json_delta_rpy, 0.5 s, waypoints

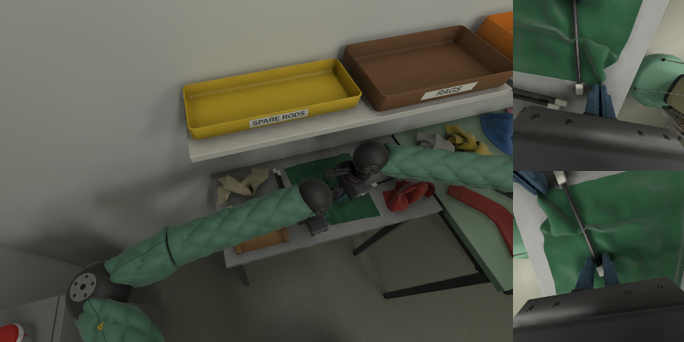R 709 -107 17, 0 18 -98, 99 16 3, 16. L 634 11 17, 0 -14 -99, -99 -10 1, 2. Base. Camera 417 211 748, 52 -9 -85, -21 -98 -3

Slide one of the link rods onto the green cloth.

{"right": {"position": {"x": 0.1, "y": -0.1, "z": -0.1}}, "left": {"position": {"x": -14.3, "y": 4.3, "z": -1.4}, "rotation": {"roll": 0.2, "pitch": -0.6, "yaw": -6.0}, "grip": 0.05}, "base": {"forward": -0.1, "left": 0.0, "turn_left": 0.0}}
